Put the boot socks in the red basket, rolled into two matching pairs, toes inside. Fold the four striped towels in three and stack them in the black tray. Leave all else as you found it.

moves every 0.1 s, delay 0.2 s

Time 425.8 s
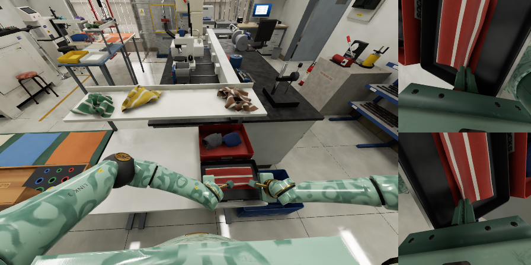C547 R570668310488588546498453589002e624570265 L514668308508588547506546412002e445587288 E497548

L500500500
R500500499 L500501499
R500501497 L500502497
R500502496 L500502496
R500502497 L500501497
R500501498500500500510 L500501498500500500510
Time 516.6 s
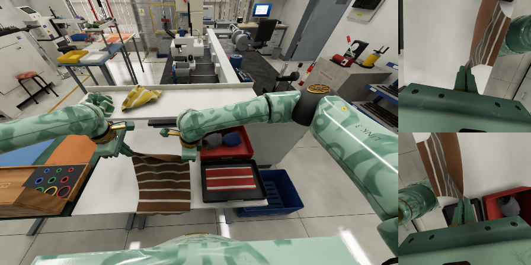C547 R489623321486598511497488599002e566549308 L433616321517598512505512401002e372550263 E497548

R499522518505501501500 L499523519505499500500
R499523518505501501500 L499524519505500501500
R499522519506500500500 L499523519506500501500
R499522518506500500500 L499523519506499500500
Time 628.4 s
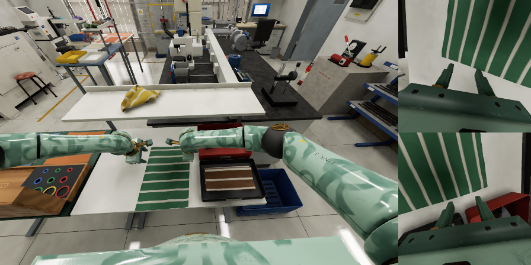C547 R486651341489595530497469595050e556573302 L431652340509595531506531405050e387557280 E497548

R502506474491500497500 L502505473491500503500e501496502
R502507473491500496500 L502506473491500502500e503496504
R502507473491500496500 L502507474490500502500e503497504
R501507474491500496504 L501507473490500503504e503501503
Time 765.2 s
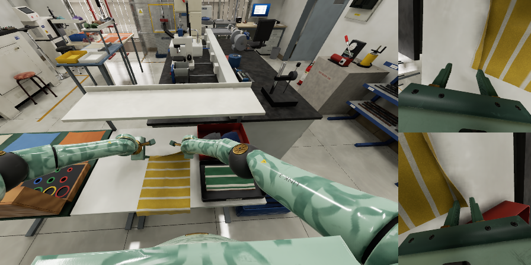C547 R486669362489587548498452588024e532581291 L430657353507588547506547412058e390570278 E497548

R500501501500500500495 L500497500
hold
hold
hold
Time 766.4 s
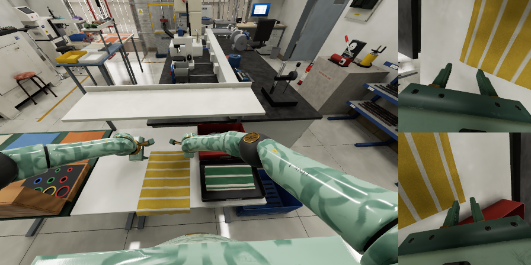C547 R486664359488588546498453588031e539576297 L430654349507590544506543410058e388567276 E497548

R502488480495500500500 L501497483495500500500
R503489475493499499506 L502497482494500500500
R503490471492499499500 L502497480494500500500
R502490469492500499506 L502497480494501500497
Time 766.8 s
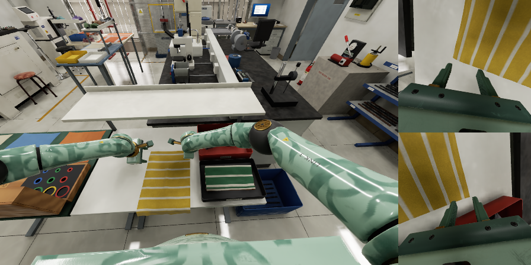C547 R486657351488591541498459591043e547567303 L431653341507593537506537407058e385565274 E497548

R502491468492500498500 L502497479494501500497
R503491469492500498505e507488505 L502497479494500500500
R503493469491499498500e506489504 L502498478494500500500e496493498
R503494470491499498500e505491503 L502499478493500500500
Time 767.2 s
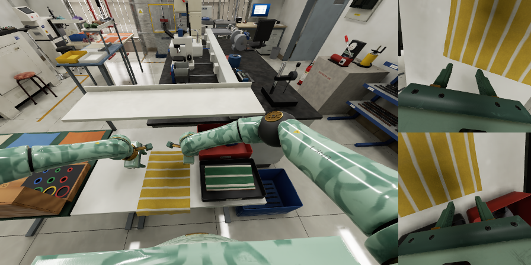C547 R487654340489594532497468595054e551564305 L432652333507595530506530405055e383564273 E497548

R502497470492500498500e502495501 L502501478493500501500
R502501471492500497504e500498500 L501504475493500502503
R502504472492500497500e498502499 L502505474492500502500
R501506472492500497500e496503499 L501506473492500502500
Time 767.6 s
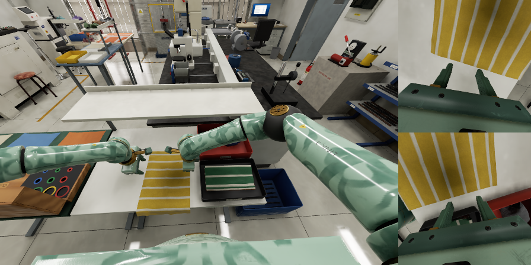C547 R488652326492598519496481598058e553560306 L432652323506598520505520402058e381561272 E497548

R501506473493500497500 L502506474492500502500
R502507473493500497500 L501507473492500503500
R502507474493500496500 L502506474493500502500
R502506476493500497503 L502506476493500502503
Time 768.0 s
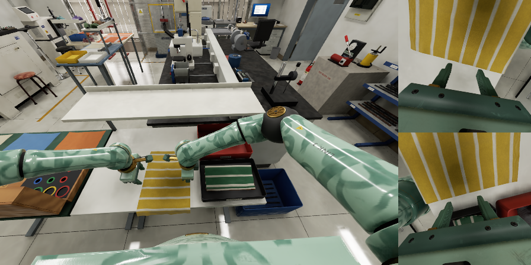C547 R489655316496599510495490599058e552561306 L433655313503599510505510401058e381562271 E497548

R501504481495500498500 L501505481494500502500
R501503488496500498500 L501503488
R500501494 L501501494
L500500498499500500500
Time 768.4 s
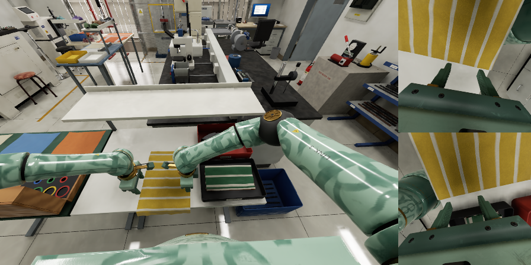C547 R489657307500600501495499600061e550563305 L433657304500600501505501400061e381563271 E497548

hold
hold
hold
hold
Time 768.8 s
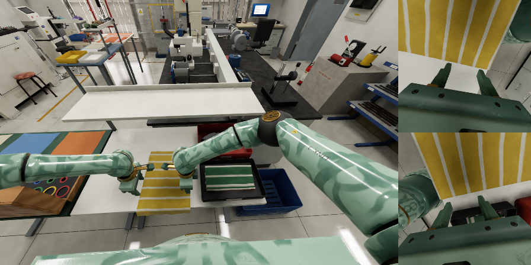C547 R489657306500600500495500600061e550563305 L433657303500600500505500400061e381563271 E497548

R500503500 L500502500
R500507500 L500507500
R499514500 L499513501500501500500
R498519500500501500500 L499518501
R498521500 L499520501500501500500
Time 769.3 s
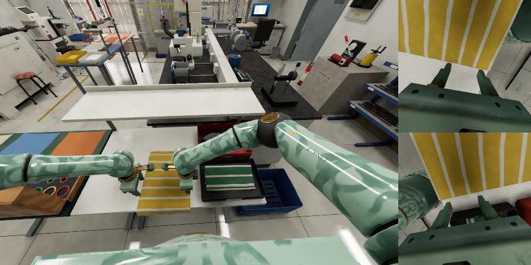C547 R489659306501600500495500600061e549565304 L433659303500600500505500400061e382564272 E497548

R498520500 L499519501
R499516500501501501500 L500515500
R499513500 L500511500
R500510500 L500509500
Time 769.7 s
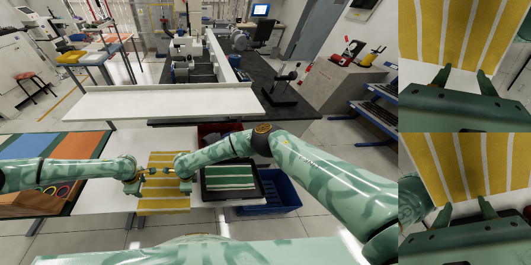C547 R488669306500600500497500600061e547572301 L433668304500600500504500400061e385569272 E497548

R500508500 L500507500
R500505499 L500505500
R500503499 L500503499
R500501500
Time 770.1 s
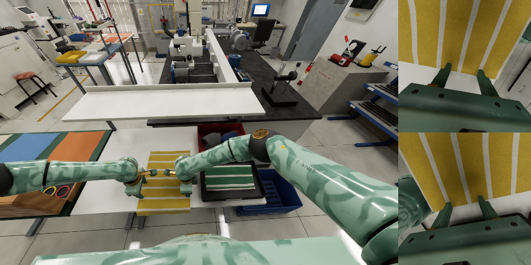C547 R488673306500600500497500600061e546575300 L432671304500600500504500400061e386571273 E497548

hold
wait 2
R500501499 L500500500
L500501500
R500502500 L500502500
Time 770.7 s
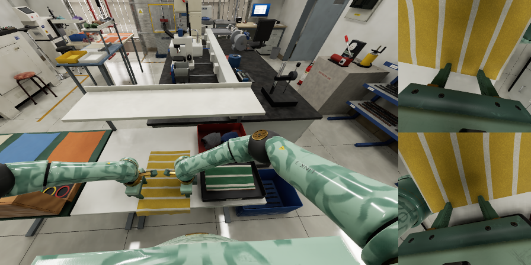C547 R488673306500600500497500600061e546575299 L432672304500600500504500400061e386571273 E497548

hold
R500501500500500500497
L500500500500500500497
hold
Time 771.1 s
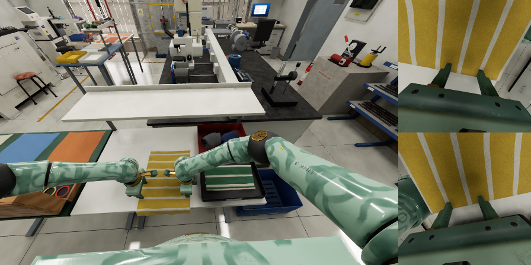C547 R488674306500600501497499600061e546576299 L432673304500600500504500400061e386571273 E497548

hold
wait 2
R501501499499500500493 L500500499500500500493
hold
L500500500500500500497
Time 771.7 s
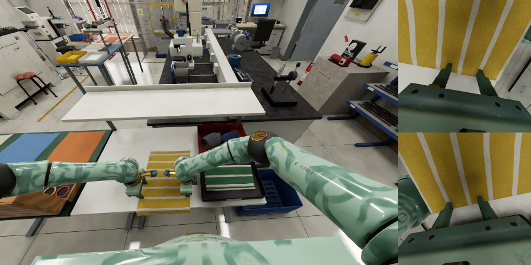C547 R488674306500600501497499600058e546576299 L432673304500600500504500400050e386571273 E497548

R500501500500500500497
hold
hold
R501501499500500500493 L500500500500500500493
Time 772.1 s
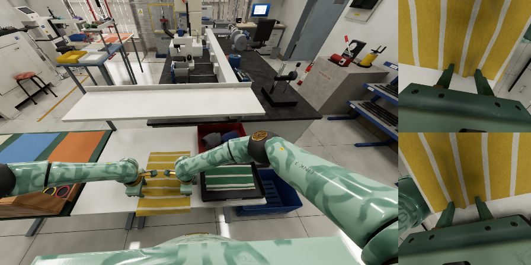C547 R488674306500600500497500600048e546576299 L432673304500600500504500400048e386571273 E497548

hold
R501501499500500500497 L500500500500500500497
hold
hold
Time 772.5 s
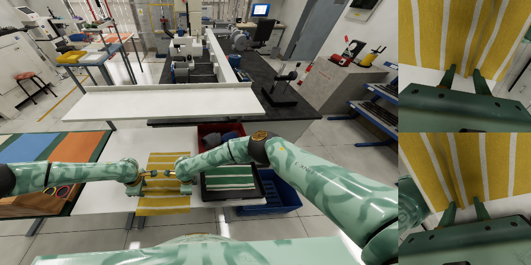C547 R488674306500600501497499600041e546576299 L432673304500600500504500400041e386571273 E497548

R500501500499500500492 L500500499500500500493
hold
L500500500500500500497
L500500500
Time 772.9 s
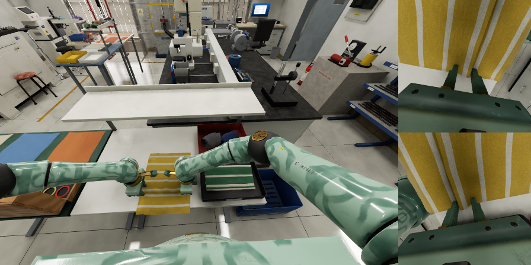C547 R488674306500600500497500600030e546576299 L432673304500600500504500400031e386571273 E497548

R501501499500500500490 L500500500500500500493
hold
L500500500500500500497
R500501500
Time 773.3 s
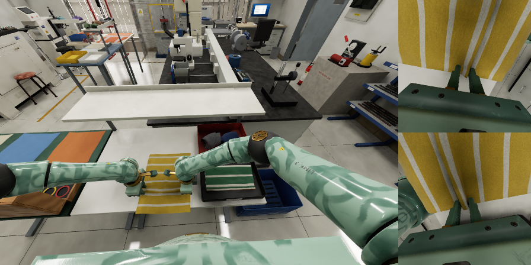C547 R488674306500600500497500600020e546576299 L432673304500600500504500400021e386571273 E497548

R500501500500500499492 L501500500500500500494
hold
hold
hold
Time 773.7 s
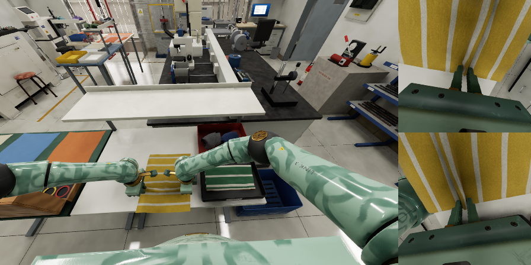C547 R488674306500600500497500600013e546576299 L432673304500600500504500400012e386571273 E497548

hold
R501500499500500500493 L500500500500500500494
R501500499500500500493 L500499500500500500494
R500500500500500500495
R500499500500500500495 L500499499
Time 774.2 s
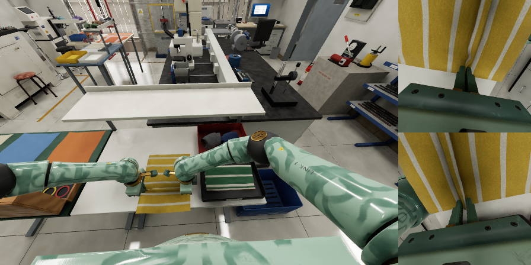C547 R488674306500600500496500600010e546576299 L433673304500600500504500400003e386571273 E497548

R500499500500500500495
hold
hold
hold
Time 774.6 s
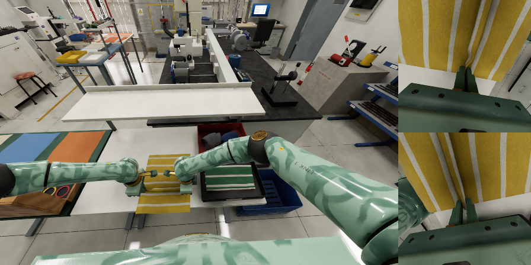C547 R488673306500600501496499600003e546576299 L433672304500600500504500400003e386571272 E497548

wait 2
R501498499 L500497500
R501494499 L500494500
R500489500500500501500 L500489500
R500485500 L500485500500500499500
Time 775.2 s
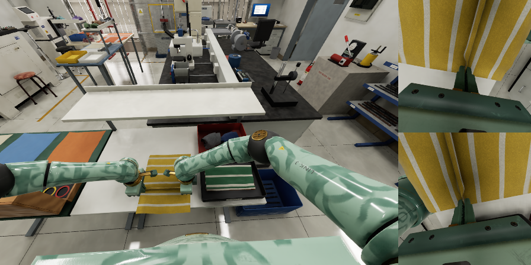C547 R488673306500600500496500600003e546575299 L433672304500600500504500400003e386571272 E497548

R500483499499500501500e504485507 L500482499
R501482499499499501500 L500482499500500499500
R501481500500499501500 L500482500500499499500
R501481500 L500482500
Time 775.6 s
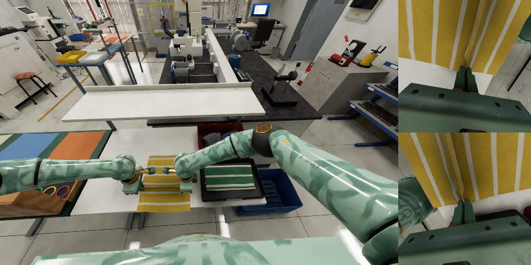C547 R488667306499600500496500600003e547571301 L432665304501600500504500400003e384568272 E497548

R500481500 L500481500500499499500
R500481499500500501500 L501481499
R501480500 L501480500500500499500
R503478500500499501500 L502478500500500499500
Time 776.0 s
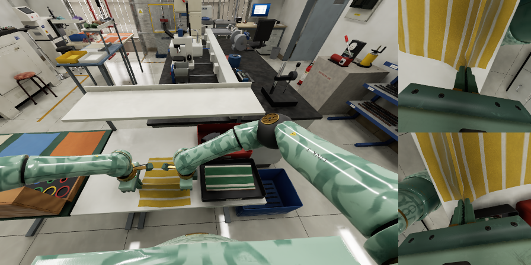C547 R488659306498600500496500600003e550565304 L432658304503600500505500400003e381564270 E497548

R504475500 L503475500500500499500e494484499
R504472500499500501500 L504473499500500499500
R505471500 L504471500500500499500
R505471500500500501500 L504470500
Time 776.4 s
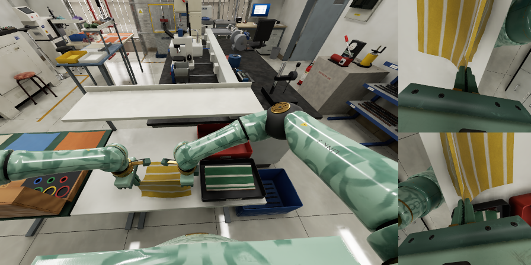C547 R489649306496600500495499600003e553559306 L434648304504600501505500400003e378559269 E497548

R505471500500500501500 L505470500500500499500
R506470500500500501500 L505470500499500498500
R505471501500500501500 L505471500
R505471501500500501500 L505471501500500499500
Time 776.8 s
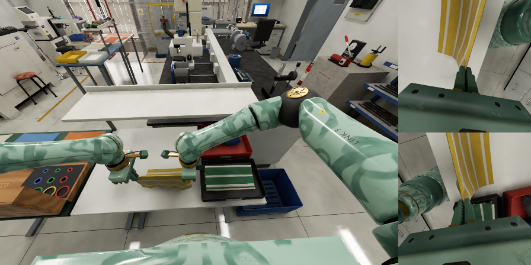C547 R491635306494600500495500600003e559548308 L436634304506600501505500400003e376551268 E497548

R506471500499500501500 L505471501500500499500
R507471500 L506472500500500499500
R510475500500500501500 L510474500500500499500
R514477501 L514476500
